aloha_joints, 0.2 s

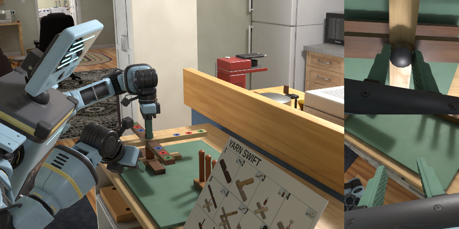R joints 90 65 -34 123 -73 72 -15, 459 -201 176, 26 72 -65, 94 -35 0, 44. L joints 133 50 -82 114 -76 102 -100, 453 228 131, 0 0 -100, -24 97 0, 31. Torso joints 345. Base. Camera 664 -1414 682, -7 96 -28, 100 6 -3
[2.322, 0.878, -1.436, 1.994, -1.329, 1.778, -1.751, 0.28, 1.570, 1.128, -0.589, 2.154, -1.272, 1.250, -0.256, 0.40, 0.345, 0.000, 0.000, 0.000]

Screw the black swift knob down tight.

[2.292, 0.866, -1.408, 1.988, -1.339, 1.799, -2.254, 0.01, 1.567, 1.129, -0.589, 2.153, -1.271, 1.249, -0.259, 0.40, 0.346, 0.000, 0.000, 0.000]
